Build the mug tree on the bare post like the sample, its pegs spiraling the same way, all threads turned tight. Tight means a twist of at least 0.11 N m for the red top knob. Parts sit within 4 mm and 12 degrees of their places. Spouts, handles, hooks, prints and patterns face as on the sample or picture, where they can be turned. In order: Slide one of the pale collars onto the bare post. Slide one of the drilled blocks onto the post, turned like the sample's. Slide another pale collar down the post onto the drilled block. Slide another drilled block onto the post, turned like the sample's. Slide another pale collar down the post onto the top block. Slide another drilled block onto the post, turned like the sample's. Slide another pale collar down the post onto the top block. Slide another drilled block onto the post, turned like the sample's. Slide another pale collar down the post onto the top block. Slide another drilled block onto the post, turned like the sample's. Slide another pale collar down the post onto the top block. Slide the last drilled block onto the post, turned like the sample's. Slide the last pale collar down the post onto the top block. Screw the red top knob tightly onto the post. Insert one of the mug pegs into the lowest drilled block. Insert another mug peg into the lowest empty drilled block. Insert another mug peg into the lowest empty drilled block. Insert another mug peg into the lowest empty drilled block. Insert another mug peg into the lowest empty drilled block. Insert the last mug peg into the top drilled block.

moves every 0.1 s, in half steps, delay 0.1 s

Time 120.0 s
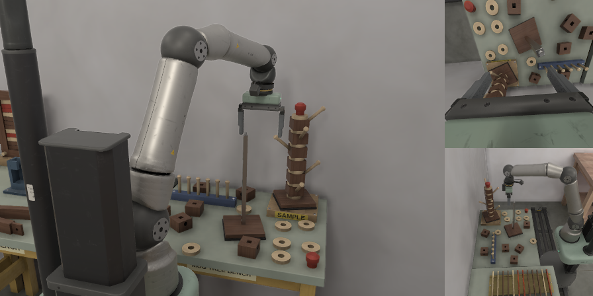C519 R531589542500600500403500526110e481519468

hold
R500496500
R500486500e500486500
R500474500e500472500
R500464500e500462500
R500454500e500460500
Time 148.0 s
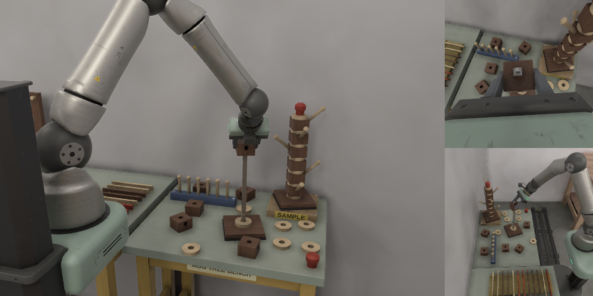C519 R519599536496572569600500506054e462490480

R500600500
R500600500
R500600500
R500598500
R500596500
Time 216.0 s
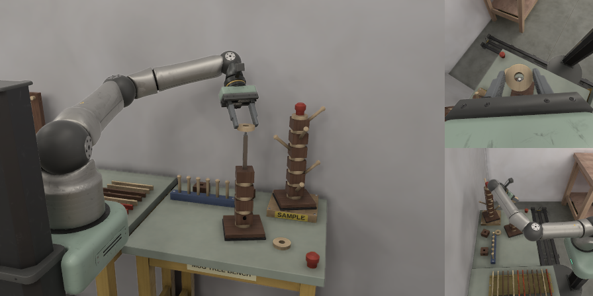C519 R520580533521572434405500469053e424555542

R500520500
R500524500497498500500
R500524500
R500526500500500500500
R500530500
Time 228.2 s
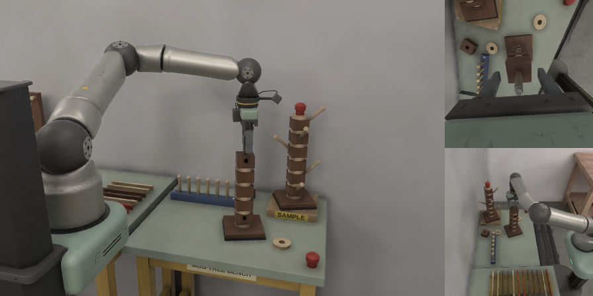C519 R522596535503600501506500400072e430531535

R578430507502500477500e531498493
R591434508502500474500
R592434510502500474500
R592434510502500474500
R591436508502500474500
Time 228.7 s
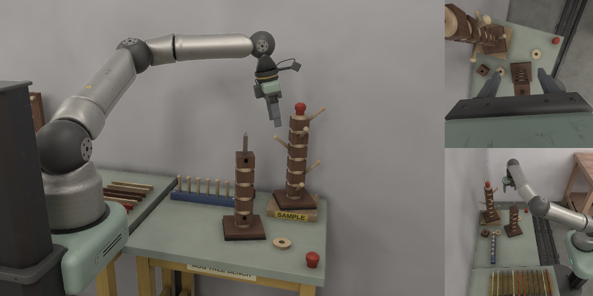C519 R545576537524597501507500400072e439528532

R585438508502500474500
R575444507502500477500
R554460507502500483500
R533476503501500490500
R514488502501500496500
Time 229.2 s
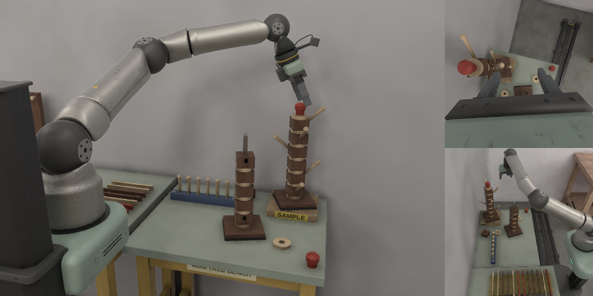C519 R564562539542591502506500400072e451528527

hold
hold
hold
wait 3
R506502497501498499500
R514502494504496496500
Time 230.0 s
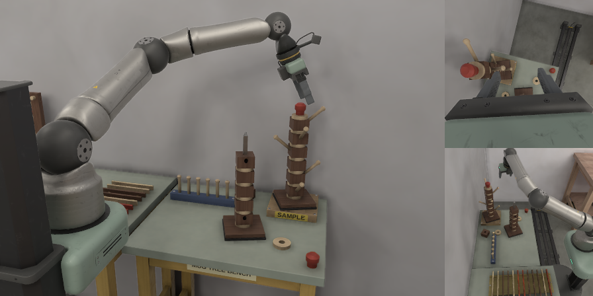C519 R565561539543590503507500400072e452528527

R525502491505494494500
R532502486508492491500e512484487
R542502482511492488500e513474480
R546502477512490487500e516470474
R551502474514490483500e519468471
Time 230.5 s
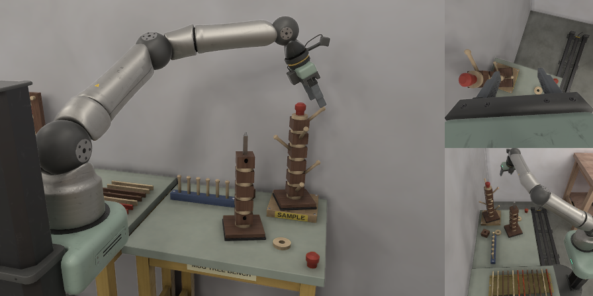C519 R574562535550586513513507401072e455524524

R554500468513492480500e517464467
R555498464512494476500e517458461
R557496457509496473500e516456457
R551494452508498471500e514454453
R544492448503502470500e511452450
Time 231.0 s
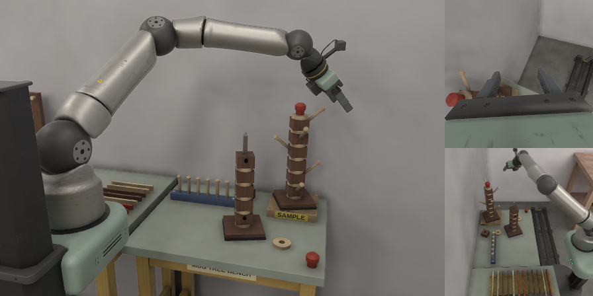C519 R589561525566571525522513403072e460514514

R536488446499506469500e507450446
R528482450496508469500e502452445
R519476447492514471500e498452446
R507476443486518474500e494454445
R490482441480522481500e490454444
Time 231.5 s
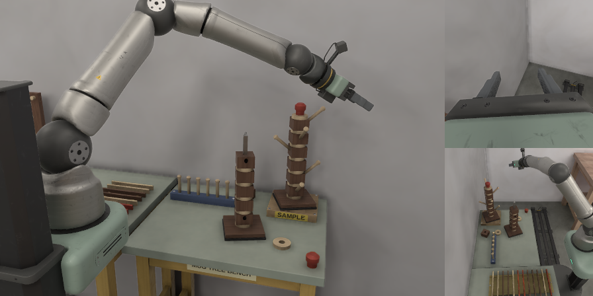C519 R597557510585550516517504401072e462501499

R483490457477522489500e493464449
R492496503487518496500e509486467
R497510541496516504500e523502481
R495516553499514510500e528508485
R485516549500514514500e526508484
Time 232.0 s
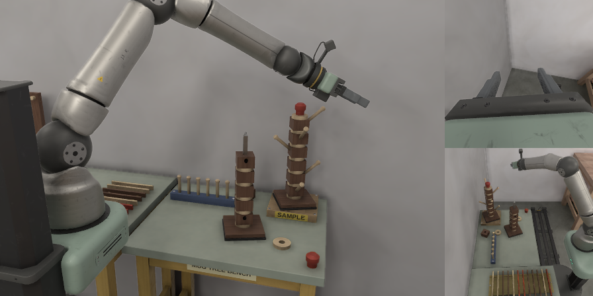C519 R595556510588547495499491400072e462494488

R473520549502512521500
R465520549502508527500
R456520550504504531500e521504481
R452518548505500532500e520504478
R449512546505496532500e518504481
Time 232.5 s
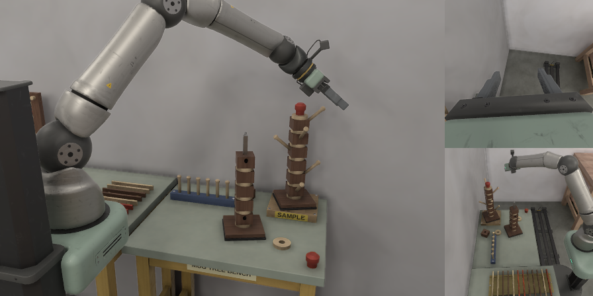C519 R585561523574566490493492401072e469496483

R446508546505494532500e515504484
R448502541505492530500e514502485
R452498537505492527500e512502487
R457494531505492524500
R464494527505492521500
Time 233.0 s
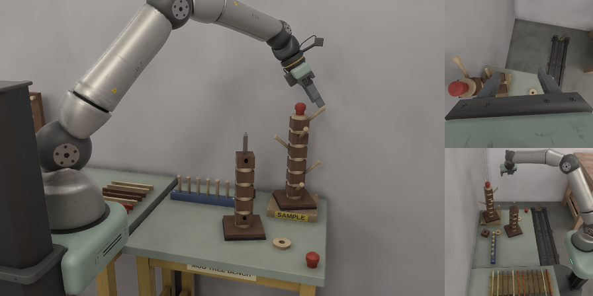C519 R571562535553585497501496400072e472496479

R471494519505492515500
R478496515505494510500
R488496507503498506500
R497498503500500503500
hold
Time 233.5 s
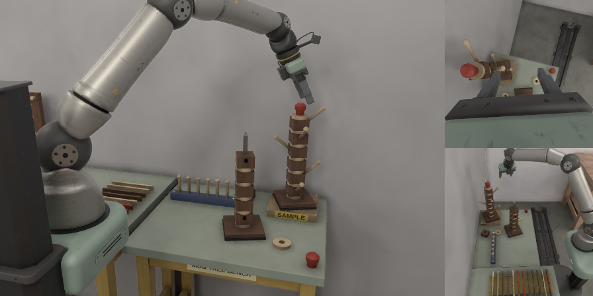C519 R565561539544590503506500400072e473496477

hold
hold
R492510503500502500503
R482522508500506503500
R468538517500512506500
R454554523500518508500
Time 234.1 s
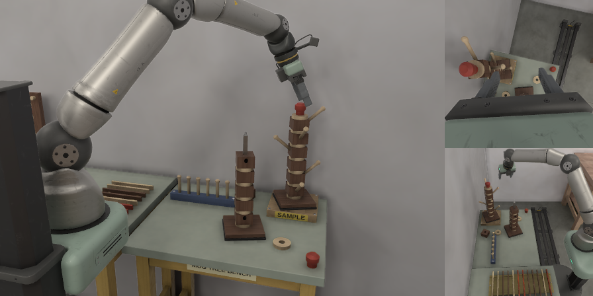C519 R563563540543590502504500400075e473496478

R443568529500524511500
R436574530502526513500
R435578532502524513500
R436576530502524513500
R437578532502526513500
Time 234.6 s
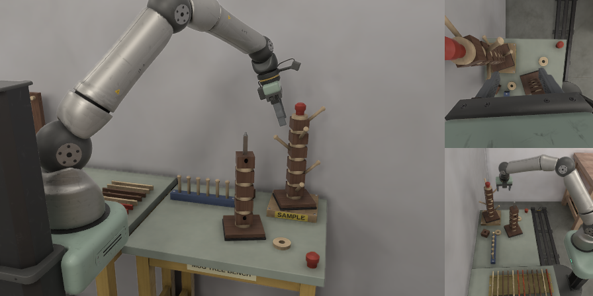C519 R548582548533594495483501402075e471499486

R440580532502526513500
R444584530505528513500
R450586530506528511500
R457590528506528511500
R464592527506528511500e521548530
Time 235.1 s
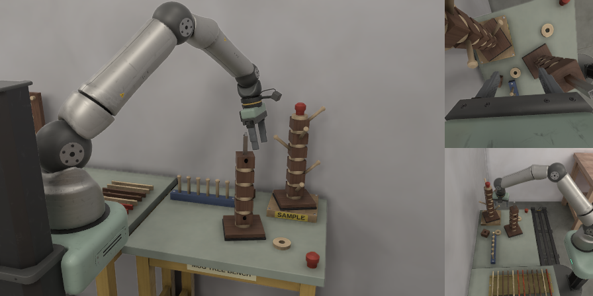C519 R532605556520598491458500409075e472507496

R471596525506530511500e525554529
R477598525507530510500
R482600522507530510500
R489600520509530508500
R491600519509530508500
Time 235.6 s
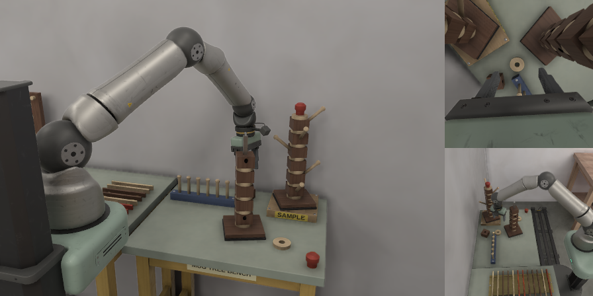C519 R524632563507600493433500426075e478522505

R491598519509528508500
R493592516509522505500
R495580511506516503500
R496556507504510501500
R499536504
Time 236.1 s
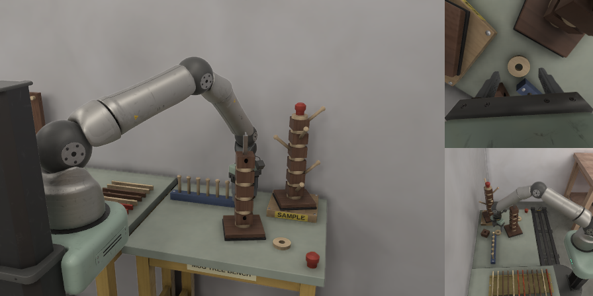C519 R522658568500600499418500443075e483540511

R501514501
hold
hold
R500500500
hold
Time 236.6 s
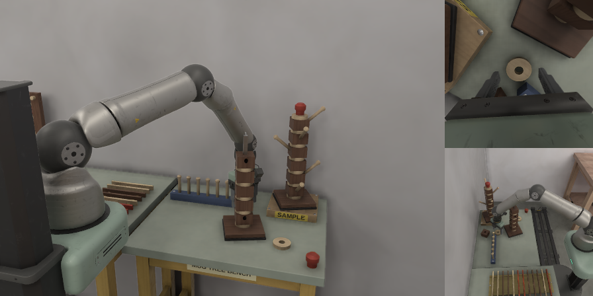C519 R522662568500600501417500445075e484544512

hold
R500508500
R501516499
R501522499
R500522500
R500516500
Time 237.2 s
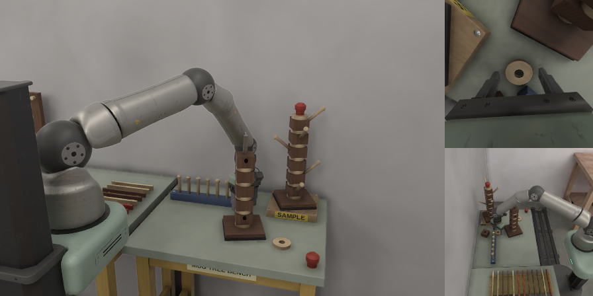C519 R522666568500600500417500445075e484546512

R500508500
R500504500
hold
hold
R500500500499500501460
R500502500499500501460
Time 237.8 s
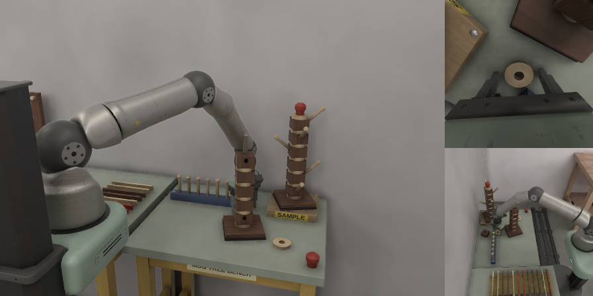C519 R522668568500600501417501445075e484548512

R500502500500500500460
R499502499500500500490
R499502499500500500490
R500502500500500500490
hold
R500502500
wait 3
R500488500
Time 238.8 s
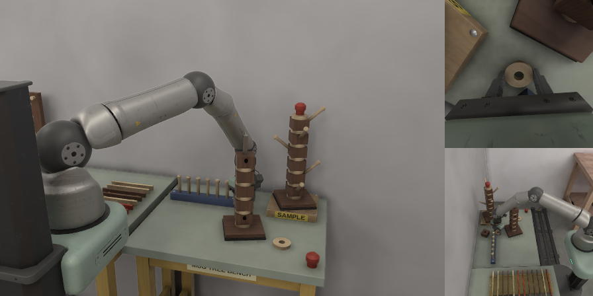C519 R522668568500600500417500445052e484549513

R500470500
R503442506500504500500
R506418511500506500500
R512402519500510500500
R514398526500514500500
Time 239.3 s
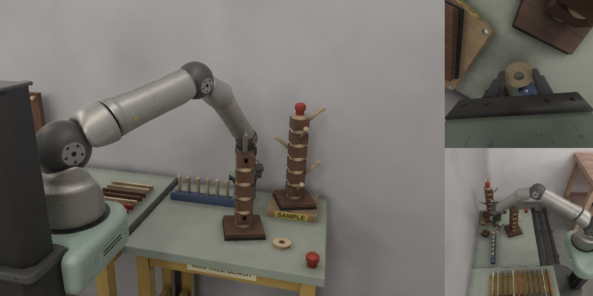C519 R523656569500600500415500447052e483540511

R515398531500516500500
R518398531500516500500
R519396529499518501500
R515396525499518501500
R510396512500520500500
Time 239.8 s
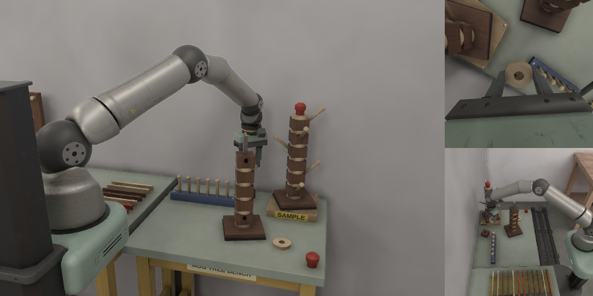C519 R527627577500600500408500460052e479531510

R508394494500524500500
R502400472500526500500
R496408452500528500500
R488420431500528500500
R482434417500526500500
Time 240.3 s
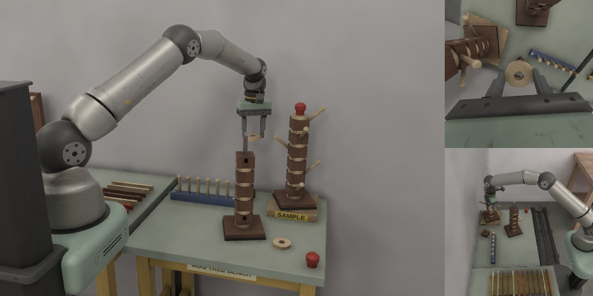C519 R528599573500600500402500483052e474516504

R480444407499526501500
R478450406499526501500
R478454406499526501500
R479458409499524501500
R482470426500518500500
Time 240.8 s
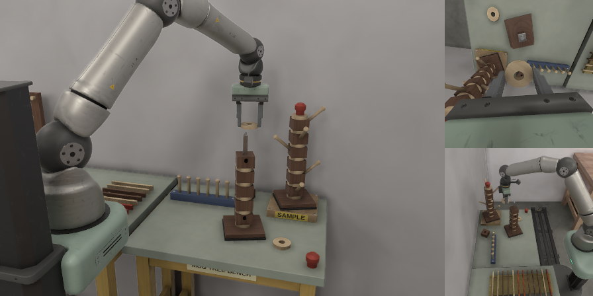C519 R523583548500600501400500508052e463494487

R485486445500514500500
R495506468499508501500
R500518486499504501500
R500516497
hold
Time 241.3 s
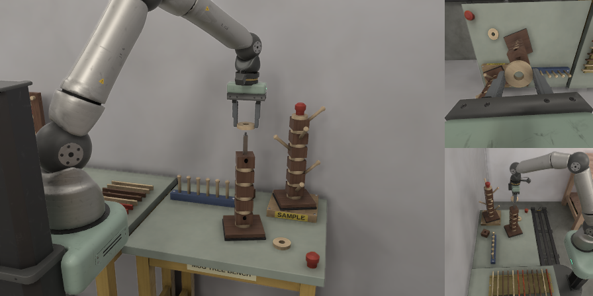C519 R520581535500600500402500520052e458487479

hold
hold
hold
R500510500
R500520500
R500522500
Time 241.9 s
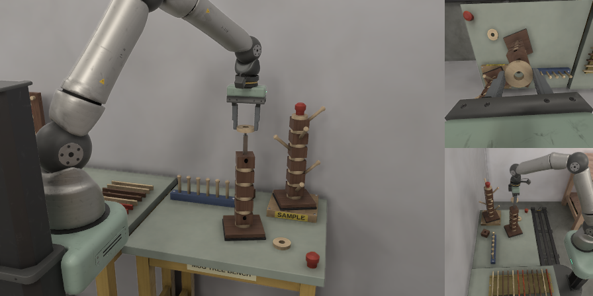C519 R519583535500600500402500520052e458488479

R499522501
R499524501
R500528500
R500542500
R500552500
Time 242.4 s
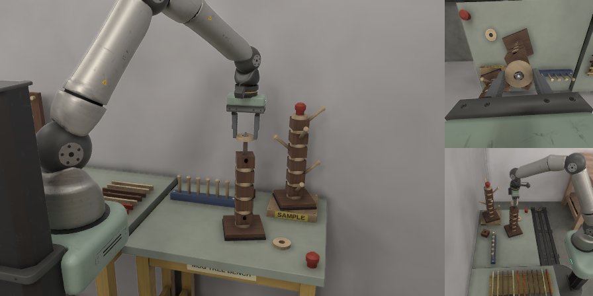C519 R519591535500600500402500520052e460489481

R500550500
R500538500
R500522500
R500512500499500499520
hold
